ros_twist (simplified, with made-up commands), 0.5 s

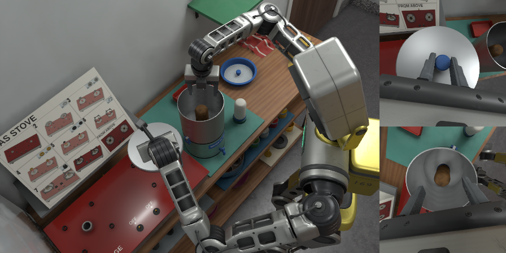R 459 -154 331, 4 -4 -100, -99 -16 -3, 75. L 557 93 359, 44 -51 -74, -76 -65 0, 29. Base. Camera 226 563 1276, 21 -50 -84, -96 -26 -9

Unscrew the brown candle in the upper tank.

right_twist: {linear: {x: 0.010, y: 0.029, z: -0.016}, angular: {x: 0.06, y: 0.07, z: 0.00}}
right_gripper: {position: 0.075}
left_twist: {linear: {x: 0.000, y: 0.000, z: 0.000}, angular: {x: 0.00, y: 0.00, z: 0.00}}
left_gripper: {position: 0.019}
cmd_vel: {linear: {x: 0.000, y: 0.000}, angular: {z: 0.000}}
